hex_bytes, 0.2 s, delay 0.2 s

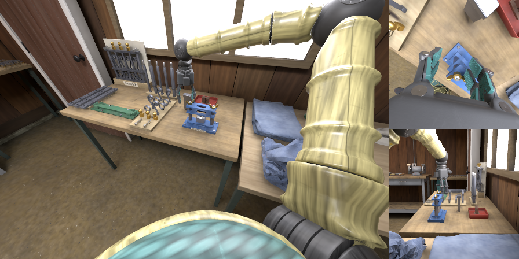R -46 355 644, 0 100 0, 99 0 15, 62. Base. Head -21 42. Camera 512, 0 67 74, 100 0 0

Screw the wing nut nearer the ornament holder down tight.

724820805800800800717800800800800800
